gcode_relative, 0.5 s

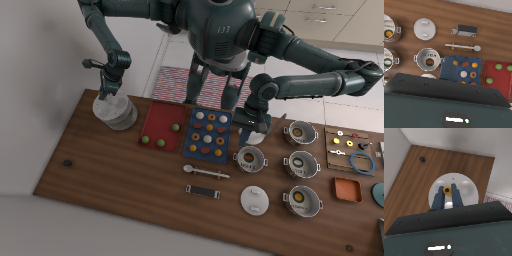R 512 -309 225, 50 -49 -71, -71 -71 -1, 17. L 450 291 241, 49 9 -87, 17 -99 0, 0. Base. Camera 675 251 833, -31 -22 -93, -46 88 -6

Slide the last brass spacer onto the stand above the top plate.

T1 G91 G1 X-0.7 Y0.2 Z-7.1 A0.0 B0.0 C0.0 S10.7
T2 G91 G1 X0.0 Y0.0 Z0.0 A0.0 B0.0 C0.0 S0.3
